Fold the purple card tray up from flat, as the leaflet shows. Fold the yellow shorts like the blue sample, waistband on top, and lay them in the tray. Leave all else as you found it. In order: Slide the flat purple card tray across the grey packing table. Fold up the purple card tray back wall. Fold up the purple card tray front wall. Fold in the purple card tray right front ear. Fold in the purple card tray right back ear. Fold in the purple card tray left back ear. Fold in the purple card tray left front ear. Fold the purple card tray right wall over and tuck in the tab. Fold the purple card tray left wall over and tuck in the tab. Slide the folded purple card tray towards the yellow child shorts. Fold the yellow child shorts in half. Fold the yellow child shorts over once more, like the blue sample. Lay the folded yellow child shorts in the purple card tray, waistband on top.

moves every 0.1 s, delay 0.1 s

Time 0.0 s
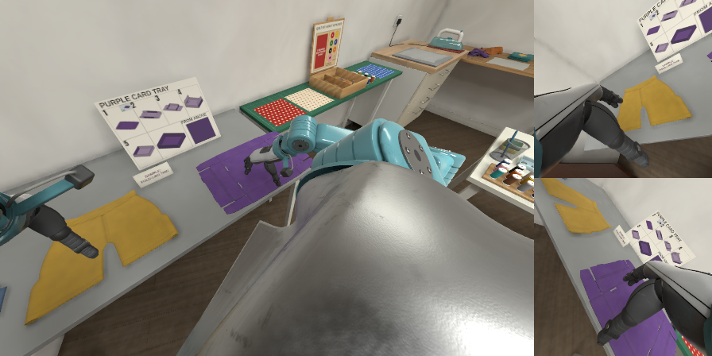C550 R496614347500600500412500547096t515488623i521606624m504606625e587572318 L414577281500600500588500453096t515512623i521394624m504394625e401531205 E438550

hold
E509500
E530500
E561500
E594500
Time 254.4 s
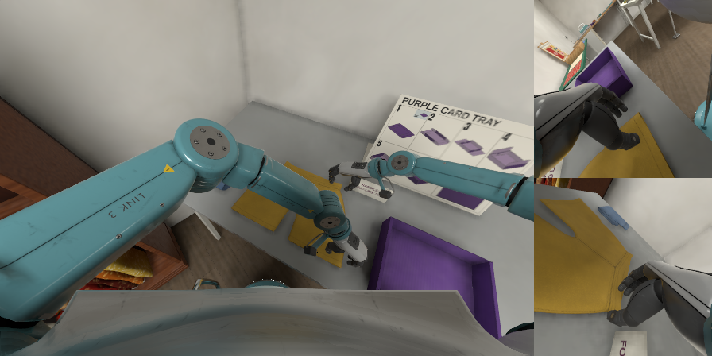C555 R568643342495600504420494560042t515518624i521575626m504576625e619561273 L553643278497600501409497542047t515484624i521422625m504422625e474557297 E500555

R500509500 L500509500e498513497
R500506500 L500506500e497510498
R500505500 L500505500e497509498
R500505500 L500504500e498508498
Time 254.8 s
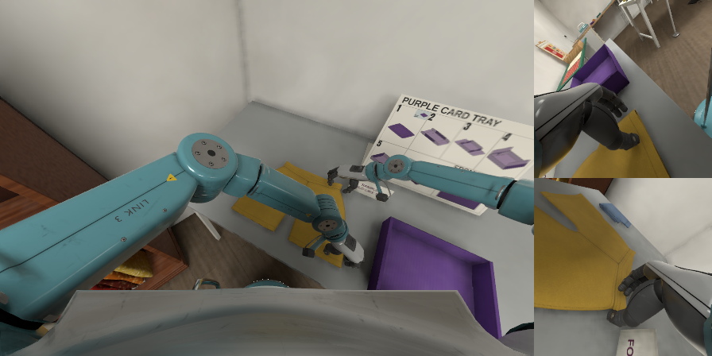C555 R568646342495600504420494560042t515518624i521575626m504576625e618563273 L553646278497600501409497542047t515484624i521422625m504422625e473561296 E500555

L500502500
hold
hold
R498502501t500505500i500494500m500495500 L499501501t500494500i500505500m501505500
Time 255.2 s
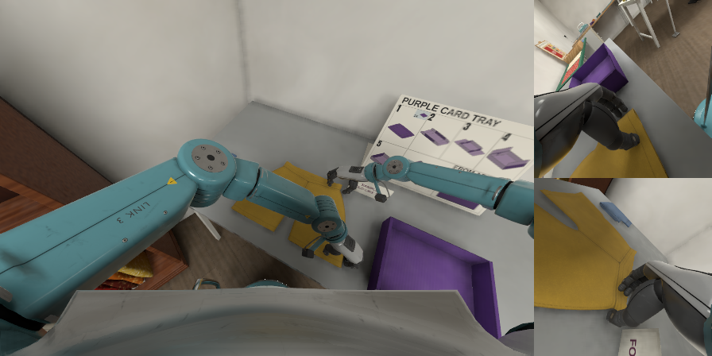C555 R568647342495600504420494560043t516518624i521575626m504576625e618564273 L553648278498600501409497542047t515484624i521422625m504422625e472563296 E500555

R497502502 L497501502e494505501
R496501503i500494500m500495500 L496501502m500505500e492507502
R496501502t500505500i500494500m500495500 L496501502t500495500i500504500m500505500e493506501
R497501502t500505500i500494500m500495500 L497501502t500496500i500504500m500505500e494505500
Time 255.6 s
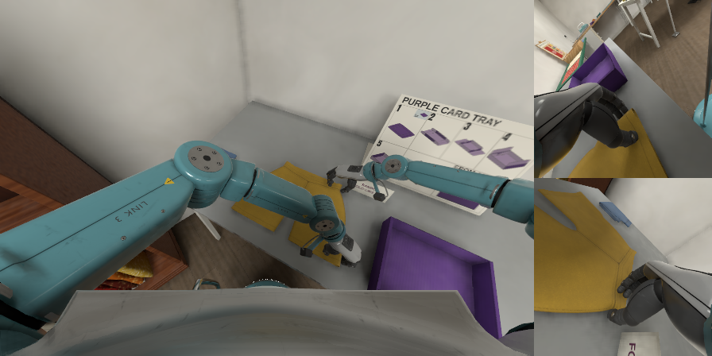C555 R567647343495600504420494560034t516521625i521569626m504570625e618564274 L552647279498600501409497542036t515478624i521427625m504427625e470564296 E500555

R497501502t500505500i500494500m500495500 L497500502t500496500i500504500m500505500e494505500
R497501502t500505500i500493500m500495500 L497500501t500496500i500504500m500505500e494505501
R497501502t500506499i500493499m500495500 L497501501t500496500i500504500m500505500e494505500
R497501501t500506499i500493499m500495500 L497501502t500496500i500504500m500505500e494506500
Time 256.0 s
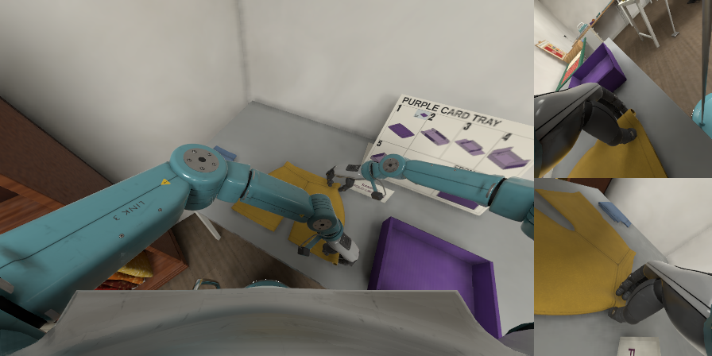C555 R566647344495600504420494560022t516525625i521561626m504563625e617564275 L551648280498600501409497542024t515473624i521432625m504434625e467567296 E500555

R497501502t499506499i500493499m500495500 L497500502t500496500i500504500m500505500e494506500
R497500502m500495500 L497500501t500496500i500504500m500505500e494506500
R498500502t499504500i500495500m500495500 L497500501t500497500i500504500m500505500e494506499
R498500502t500504500i500495500m500495500 L497501501t500496500i500504500m500505500e494505499
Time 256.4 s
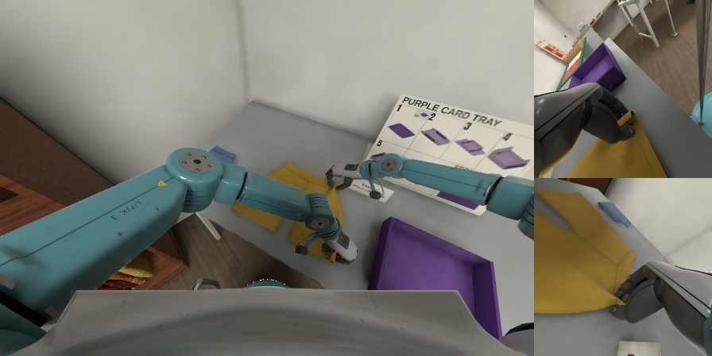C555 R565647344495600504420494560012t515529624i521556625m504557625e616564276 L550647280497600501409497542014t515468624i521437625m504440625e465569296 E500555

Rt500505500i500495500m500495500 L497500501t500496500i500504500m500505500e495505499
Rt500505500i500494499m500495500 L499500501t500496500i500504500m500505500
Rt499505500i500494499m500495500 Lt501496500i500504500m500505500
Rt499506500m500495500 Lt501496500i500504500m500506500
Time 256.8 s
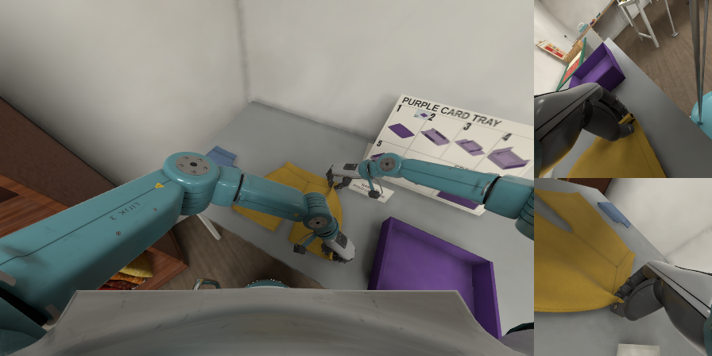C555 R564647345495600504420494560004t516532625i521551626m504552626e616564276 L549648281498600501409497542006t514465624i521441625m504445626e464571296 E500555

Rt499507500m500495500 Lt501495500i500505500m500506499
Rt500505499i500498499m500498499 Lt500494500i500505500m500507499
Rt500513496i499492497m500495497 Lt501493500i500505500
Rt501521493i498487495m501493496 Lt501497499i500506499m500502499
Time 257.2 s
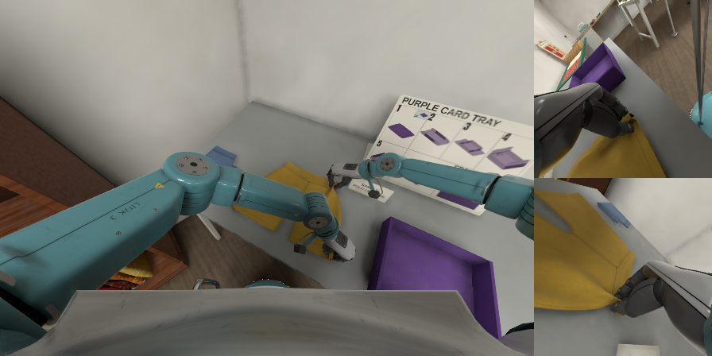C555 R564647345495600504420494560001t516534625i521550626m504550626e616564276 L549647281498600501409497542002t514464626i521445626m504449627e464571296 E500555

Rt502525491i498484493m501491496 Li500507498
Lt501493498i500505499m500504498
Lt501485496i499506498m501507498
Lt502477493i498511496m501509496
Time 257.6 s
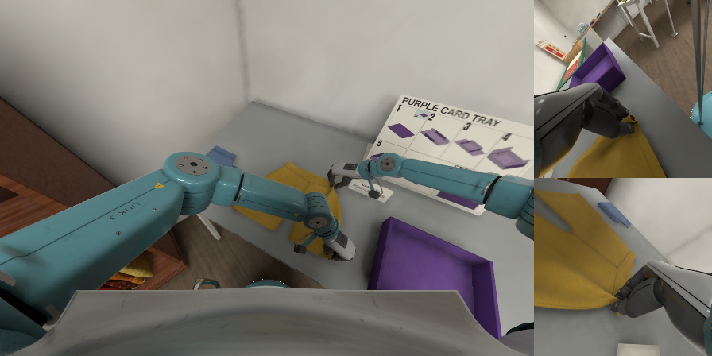C555 R564647345495600504420494560000t515534625i521549625m504549626e616564276 L549647281498600501409497542001t515465626i522448626m504449626e464571296 E500555

Lt503473490i498514494m501510495
Lt503473490
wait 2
L499501500
R500500500 L499499500
R500499500 L498496501500500499500e494503501
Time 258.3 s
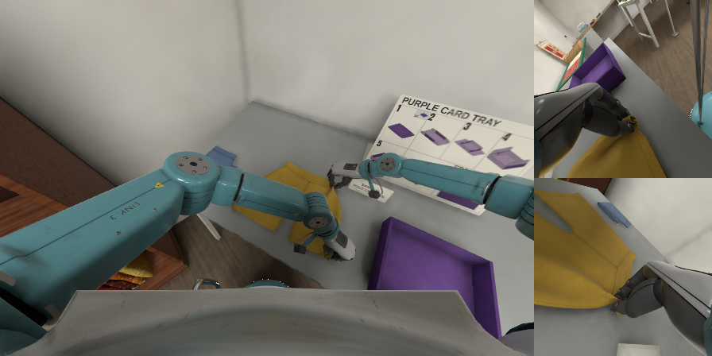C555 R564647345495600504420494560000t515534625i521549625m504549626e616564276 L549647281498600501409497542000t515463626i522448626m503450627e464571296 E500555

R499497501 L497492502e491504501
R498495501500500499500 L497489502499500498500e489503502
R497493502 L495486502499500498500e487503503
R496492502500500499500 L493484503498500498500e483505502
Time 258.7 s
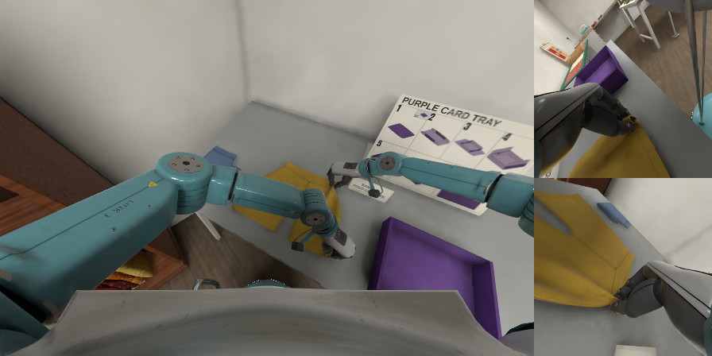C555 R564645345496600504420494560000t515534625i521549625m504549626e616563276 L548644281500600501409499542000t515463626i522448626m503450627e460571297 E500555

R495490503 L490482505498500497500e480506502
R494489503501501499500 L489480506498500497500e478506502
R493490504501501498500 L487480507499499497500e478507501
R493490505 L487481508499499497500e478506499
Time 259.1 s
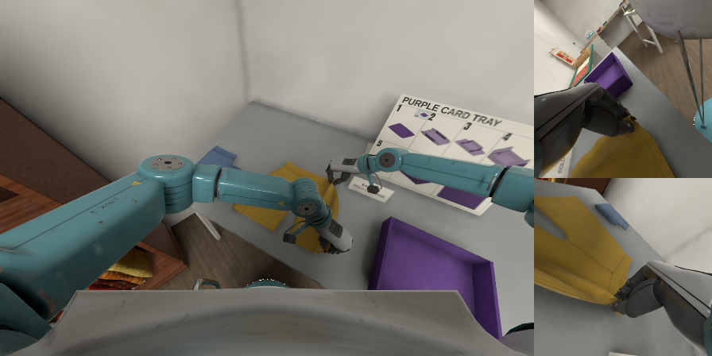C555 R562641346497600504421495561000t515535625i521549625m504548626e616560278 L544635283504600498409504542000t515463626i522448626m503450627e452574298 E500555

R493491504500500499500 L486482508498500497500e479502501
R493491504500500499500 L486483508498500497500
R492492504500500498500 L485483508498500497500
R491491505 L485483509499500497500
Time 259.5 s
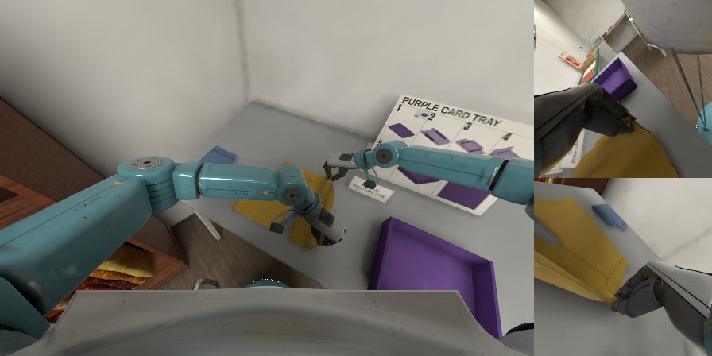C555 R559637348499600505421496561000t515535625i521549625m504548626e615558280 L538628287509600496409509541000t515463626i522448626m503450627e443575298 E500555

R491492504500501499500 L484484509499500497500
R492492505500501499500 L484485509498500497500
R492493505 L483485510498500497500
R491492505500500498500 L482485510498500497500
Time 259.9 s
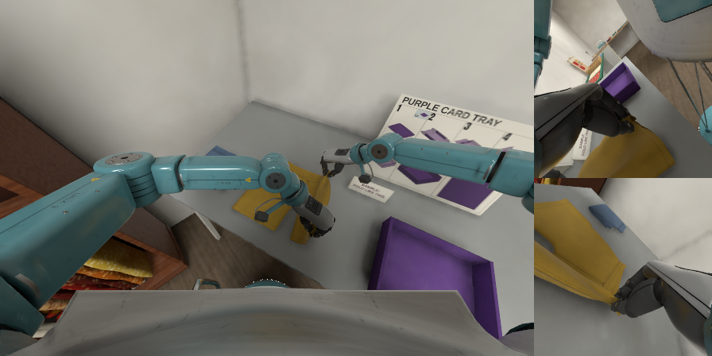C555 R555634350501600505421498561000t515535625i521549625m504548626e614556282 L531621291513599494410514541000t515463626i522448626m503450627e434572300 E500555

R490492505 L481486510498500497500
R489493506501500499500 L481487511499500497500
R489493507501501499500 L480487512499500497500
R489493506e492494509 L478488512498500497500
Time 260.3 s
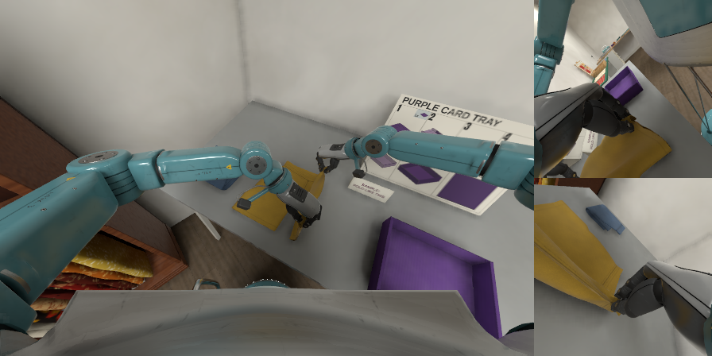C555 R550630352503600506421499562000t515535625i521549625m504548626e611554286 L522614296518598492411520540000t515463626i522448626m503450627e423570299 E500555

R488495506500500498500 L477490513498499497500
R488496506 L478492512498500497500
R493498504 L486495508
R498499502 L495498503
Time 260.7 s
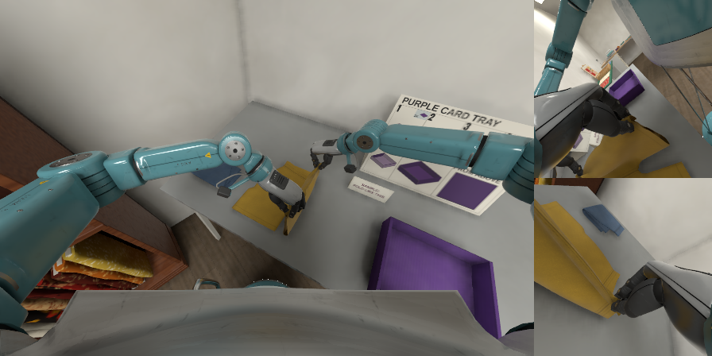C555 R546629355505600505421501562000t515535625i521549625m504548626e608553289 L514611300522597490411525539000t515463626i522448626m503450627e416570297 E500555

hold
hold
hold
hold
hold
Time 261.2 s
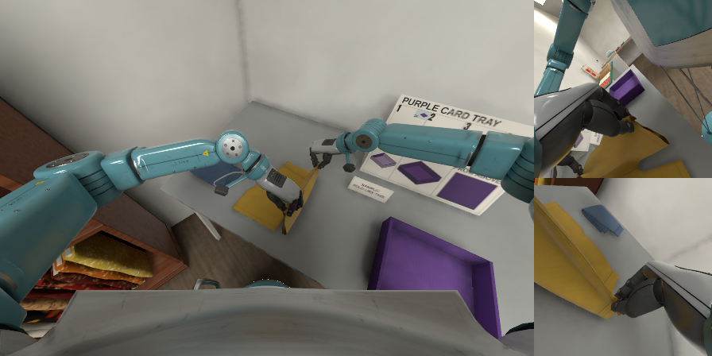C555 R546629355505600505421501562000t515535625i521549625m504548626e607553289 L514611301522597490411524540000t515463626i522448626m503450627e415570297 E500555

hold
hold
R495501503500501499500 L490503506499499499500
R490502506 L480505511499499497500
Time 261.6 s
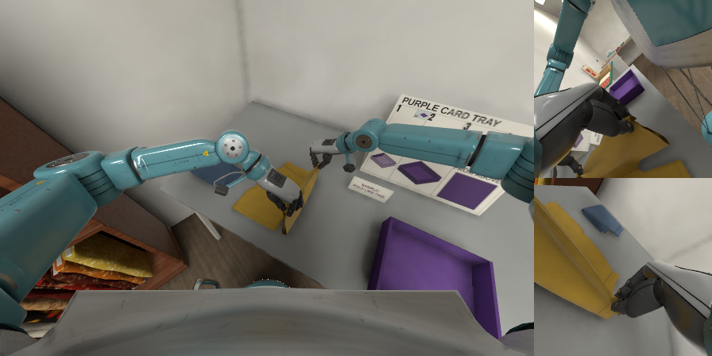C555 R545629355505600505422501562000t515535625i521549625m504548626e607553290 L512611302523597490411525539000t515463626i522448626m503450627e414570296 E500555

R487503507 L475508513499500496500
R487504507501500498500 L477509513499500497500
R489504506 L479511512498500497500
R490505506 L480511511498500497500
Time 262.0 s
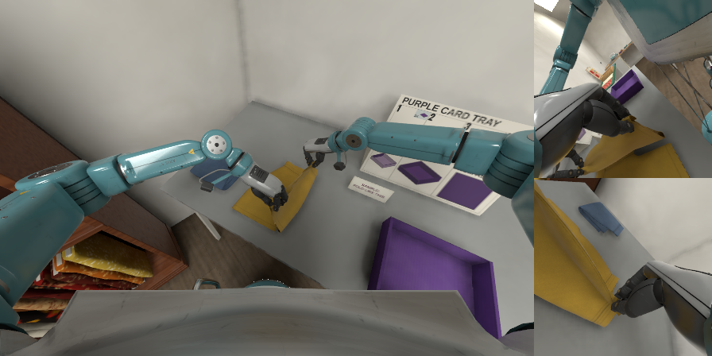C555 R540630358508600506422502563000t515535625i521549625m504548626e602554293 L503615307528595488413530538000t515463626i522448626m503450627e407573292 E500555

R490506506500501499500 L481512511499500497500
R491506505500501498500 L482512510499500497500
R492506505 L482514510498499497500
R491506505501500499500 L483514509499499497500
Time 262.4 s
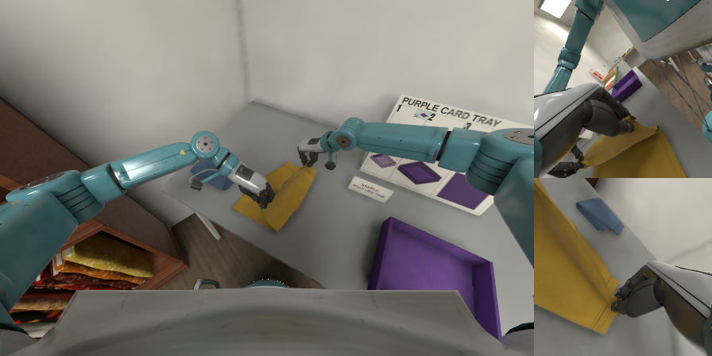C555 R536633360509599506423504563000t515535625i521549625m504548626e597556296 L495620311533593486414536537000t515463626i522448626m503450627e404575288 E500555

R492506505501500499500 L484514509499500497500
R492506504500500498500 L484515509499500497500
R493507504500501498500 L485516509498500497500
R492508504 L485516508498500497500
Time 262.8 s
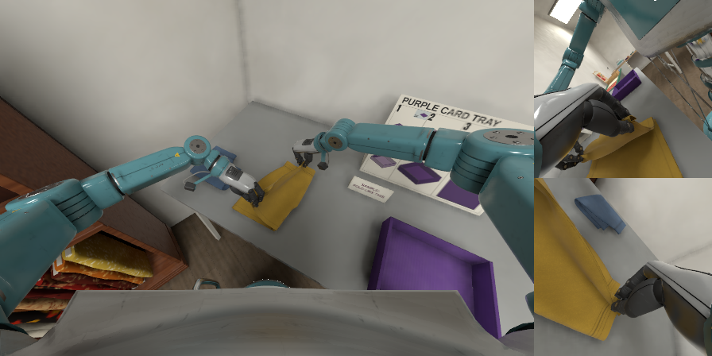C555 R533635362511599506423505564000t515535625i521549625m504548626e594557297 L490625315537592485416540536000t515463626i522448626m503450627e404578286 E500555

R493508504501500499500 L486517507499499497500
R493508505501500499500 L487517507499499497500
R494508504500501499500 L487519507498500498500
R494509504500501498500 L488519507499500498500
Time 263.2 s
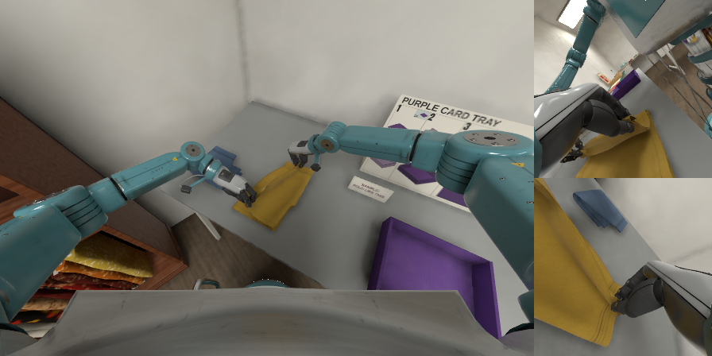C555 R530639364513599506424506564000t515535625i521549625m504548626e588560299 L483634318541589482418545535000t515463626i522448626m503450627e406581284 E500555

R495508503 L490517506499500498500
R496507502 L492515504499500498500
R498506502 L494513503499500498500
R498506502501500499500 L495512503
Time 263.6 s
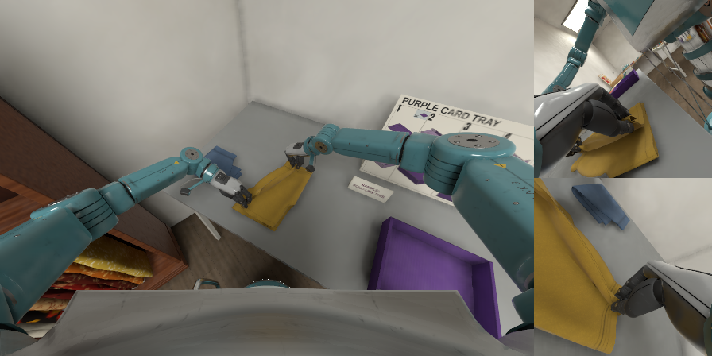C555 R528642365514599506424507565000t516535625i521549625m504548626e585561300 L480640320544588481419548534000t515463626i522448626m503450627e408583284 E500555

R499505502 L496511502500500499500
R500504501 L497509500
hold
hold
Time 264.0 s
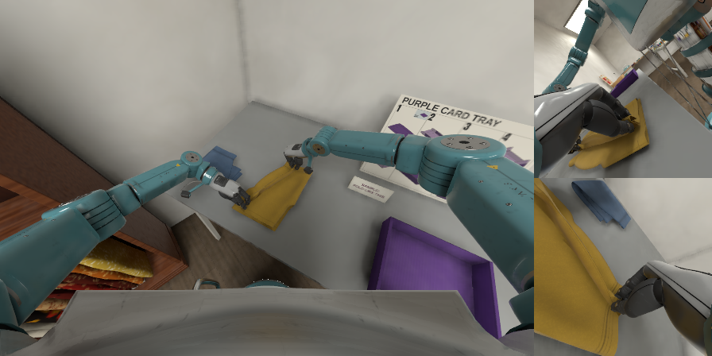C555 R528644365515599507424507565000t516535625i521549625m504548626e583563300 L479643321546587481420550534000t515463626i522448626m503449627e411585284 E500555

hold
R499500501t501521492i499488495m501495497 L498501501501499504500t502478492i498511495m501508496
R497500503501500501500t500508496i500503500m500506499 L496501502503499509500t501492496i499497499m501496498
R496500503502500502500t500493499i500516501m500515500 L495500502505500511500t500509499i499490499m501484499
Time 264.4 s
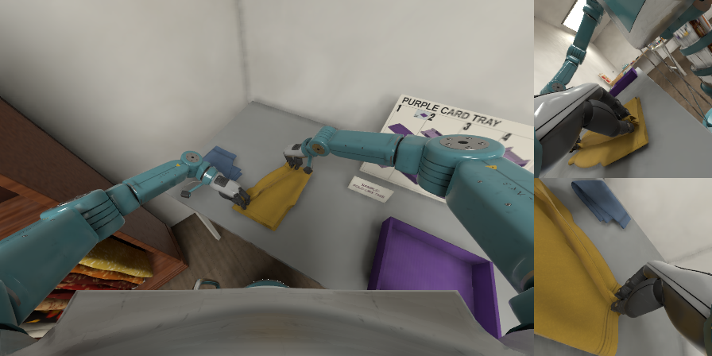C555 R527644366515599507424507565000t516535625i521549625m504549626e583563300 L479644321543589482418546534000t515463626i522448626m503449627e411585284 E500555

R496500503502500503500t499487499i499520500m500518500 L495499501505500512500t500516499i499483500m501478500
R496500503t499484500i499520499m500514499 L497498502504500511500t500519500i499481500m500482499
R496500503501500502500t499490500i500511499m500511500 L497498502504500511500t500511500i500488500m500492499
R496500503502501502500t500497500 L497498502505500511500t500503500i500496500m500499499
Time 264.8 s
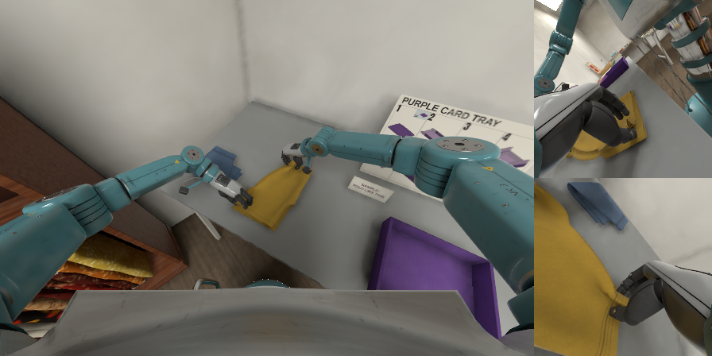C555 R525644367512599510424503565030t515523624i521570625m504567625e582564300 L476644322527595488412530537034t515477625i521430626m504427626e407581285 E500555

R496500503502501502500i501500500 L497498501505500511500
R496499502502500502500m500501500 L497498502505500511500m500501500
R496499502502500503500e500499501 L497498502504500510500
R497500502502500503500 L497499502503500508500
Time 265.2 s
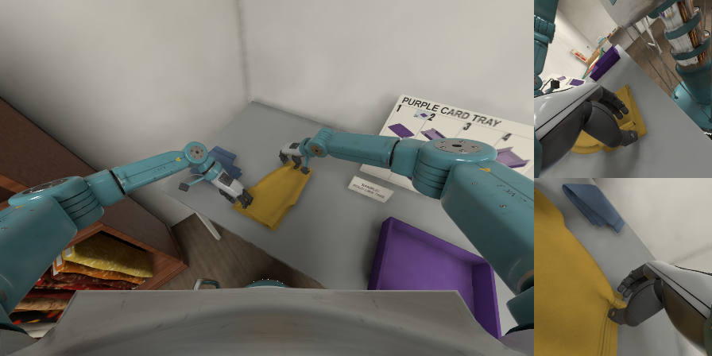C555 R524644368509599512425499566035t515522624i521572625m504572625e582565300 L474643323511599495409512538035t515478625i521428626m504428625e404577287 E500555

R497500502502500502500 L497499502502500505500
R498500502502500502500 L497499501501500503500
R498499501502501502500 L497500501
hold
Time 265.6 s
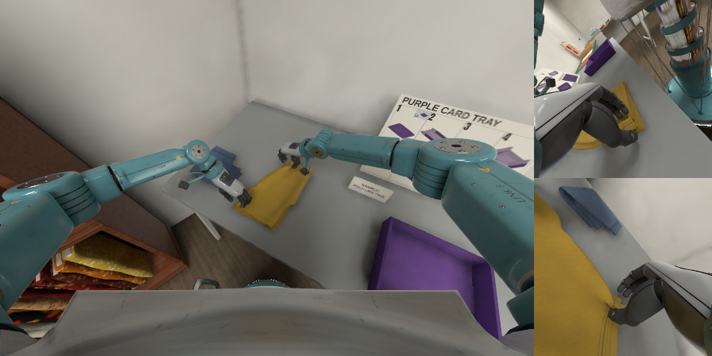C555 R522643369505599516425494566035t515522624i522572625m504572625e582565299 L473643324504600498408505539035t515478625i521428626m504428625e404574288 E500555

hold
hold
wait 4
R499501501502502502500 L500501500502501504500
R498502503503503504500 L499503501504502508500
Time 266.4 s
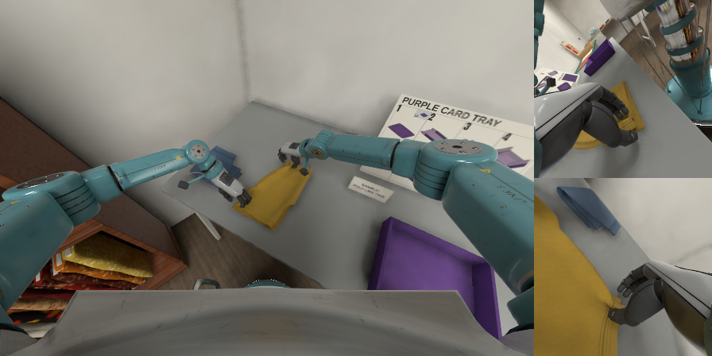C555 R522643369505599516425493566035t515522624i522572625m504572625e582565299 L472643324504600498408505539035t515478625i521428626m504428625e404574288 E500555

R497502505504504505500 L498503502504502509500
R496501507505505504500 L495502503504502509500
R495502507504504504500 L492502504
R493501507503503503500 L490501504501501502500
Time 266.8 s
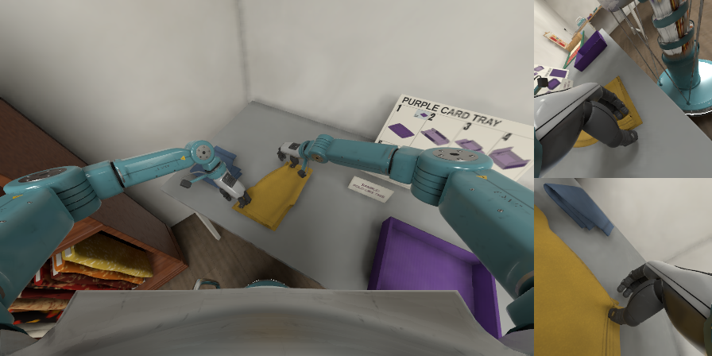C555 R521644371500598521430485570035t515522624i522572625m504572625e582569298 L471644325492600504409491541035t515478625i521428626m504428625e405572290 E500555

R492500508 L489501505
R491500507 L489500506
R492498506 L490499505
R492497505 L490497505
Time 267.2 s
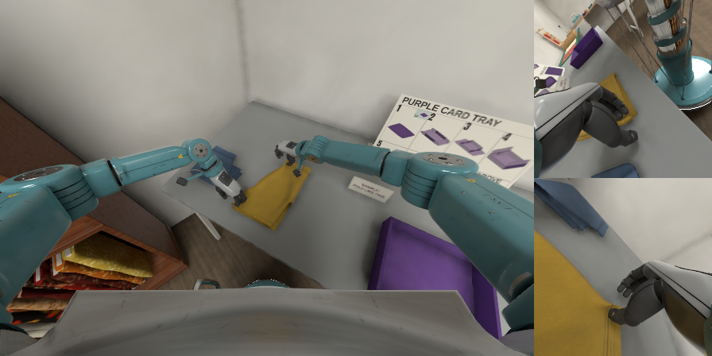C555 R517644375498597524432481571035t515522624i522572625m504572625e577571298 L466644327491599504410490542035t515478625i521428626m504428625e404571290 E500555

R493492504 L491491505
R494488503 L492487504
R497490502 L495490502
hold
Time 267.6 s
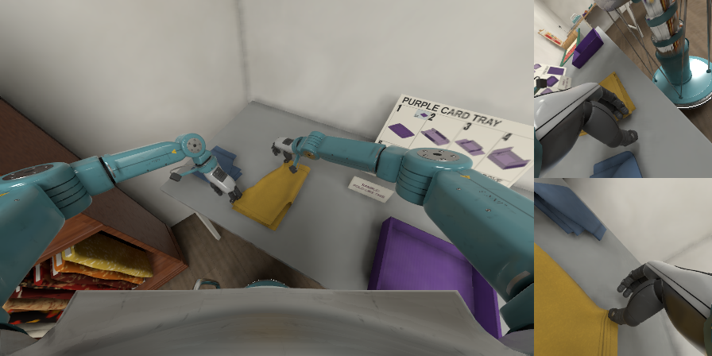C555 R514641376498597524432481571035t515522624i522572625m504572625e576569299 L463641329491599505410490542035t515478625i521428626m504428625e402569290 E500555

L500500500
hold
hold
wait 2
R501498499499503500500t500494500i500506500m500506500 L499496501500499500500
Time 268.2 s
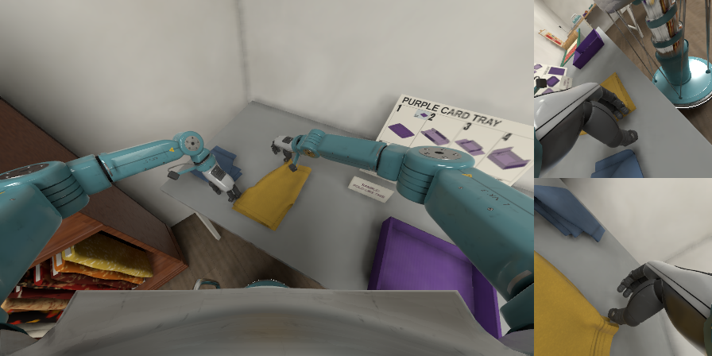C555 R514640376498597524432481571035t515522624i522572625m504572625e576569299 L462640329491599504410490542035t515478625i521428626m504428625e401569290 E500555

R503494498498507501500 L498490502500497499500
R505490497497511501500 L496484502500495499500
R507488497497513501500 L495481503499494499500
R508488497497515502500 L494478504499492498500
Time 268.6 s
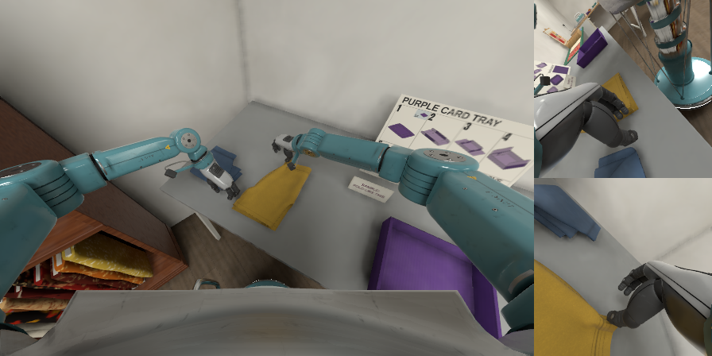C555 R516637375500598521441483579046t515516624i522577625m504577625e579570298 L461635330491600504408490537035t515478625i521428626m504428625e398566289 E500555

R509491497497517502500 L493477503499491497500
R509494496496518502500e504501498 L489477503499491497500
R508496496496517501500 L486478503499490498500
R509498496496517501500 L486478503499489497500
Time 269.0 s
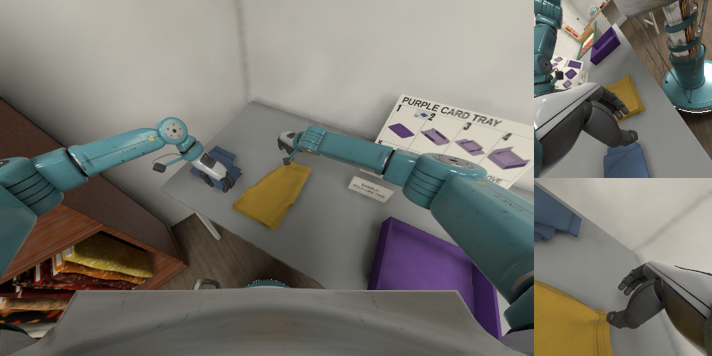C555 R519634374501599516460486591046t515516624i522578625m504578625e581571297 L458627331494600502404494527035t515478625i521428626m504428625e394563287 E500555

R509499496496517502500 L486479502500489497500
R509499496496517502500 L486480502500490497500
R508500495496517501500 L488482502499491498500
R508499496496517501500 L490485502499493498500
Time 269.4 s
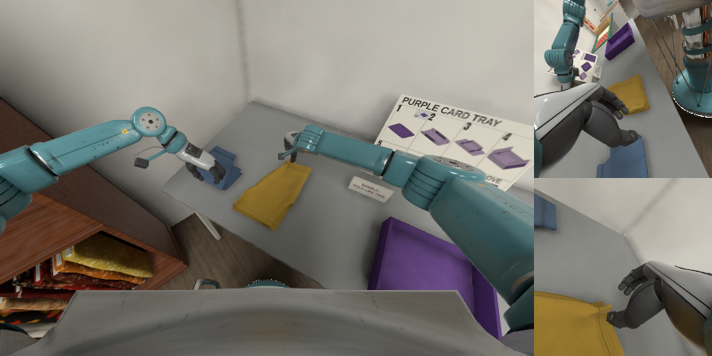C555 R523633372502599510484490598046t515516624i522578625m504578625e581572296 L452618332498600501401498511035t515478625i521428626m504428625e386559282 E500555

R509499496496517501500 L493489502500495499500
R509499496497517501500 L496495500
R509500495496517501500
R509500495496518502500 L500500500
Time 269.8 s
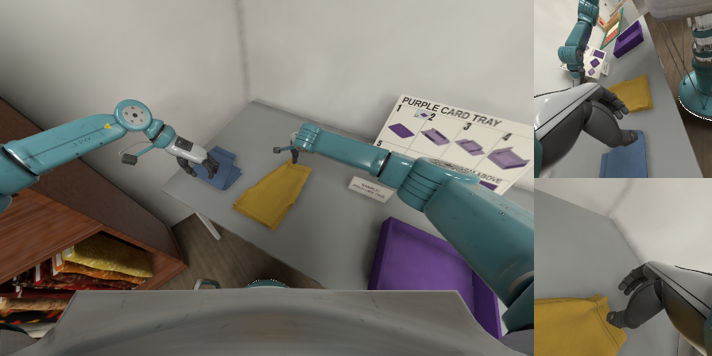C555 R527633370502600504510496599046t515516624i522578625m504578625e579574296 L449613332500600500400500503035t515478625i521428626m504428625e384557280 E500555

R509501496496517502500e495499502
R508505496496516501500
R508508497497515501500
R506508497498512501500
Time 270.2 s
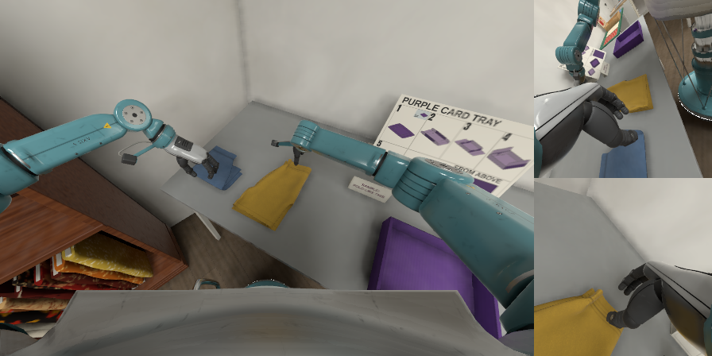C555 R531634367499600497537503593046t515516624i522578625m504578625e576575296 L449613332500600500400500503035t515478625i521428626m504428625e384557280 E500555

R504506498498508500500
R502504499499504500500
hold
hold
